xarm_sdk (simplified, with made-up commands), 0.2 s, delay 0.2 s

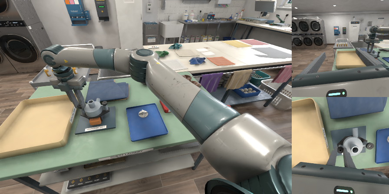R 682 82 131, 0 0 -100, -49 -87 0, 24. L 393 512 303, 97 -22 -7, -21 -97 13, 128. Base. Head -25 40. Camera 131 -34 562, 69 -33 -64, -43 -90 0
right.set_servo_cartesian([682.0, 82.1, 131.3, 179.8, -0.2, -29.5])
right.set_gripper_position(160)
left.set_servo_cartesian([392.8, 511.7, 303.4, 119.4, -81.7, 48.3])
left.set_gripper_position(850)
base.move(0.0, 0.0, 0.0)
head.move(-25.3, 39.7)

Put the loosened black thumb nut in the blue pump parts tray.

right.set_servo_cartesian([682.9, 82.3, 132.1, 179.8, -0.1, 29.8])
right.set_gripper_position(1)
left.set_servo_cartesian([393.1, 512.0, 303.2, 119.3, -81.8, 48.4])
